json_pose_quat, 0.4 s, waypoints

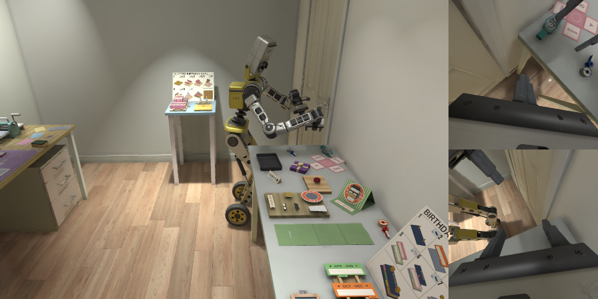R 472 -259 927, 2 70 -71, 100 -3 0, 76. L 431 -103 924, 43 -40 -81, -68 -73 0, 0. Base. Camera 246 -2188 1657, -17 89 -43, 98 18 -1
{"right": {"position": [0.472, -0.259, 0.927], "rotation": [0.265, -0.662, -0.646, -0.274], "gripper": 0.076}, "left": {"position": [0.431, -0.103, 0.924], "rotation": [0.114, 0.886, -0.346, 0.286], "gripper": 0.000}, "base": [0.000, 0.000, 0.000]}

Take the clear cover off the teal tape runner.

{"right": {"position": [0.472, -0.259, 0.926], "rotation": [0.267, -0.661, -0.645, -0.277]}, "left": {"position": [0.431, -0.104, 0.924], "rotation": [0.118, 0.885, -0.348, 0.288]}, "base": [0.072, -0.006, -0.179]}
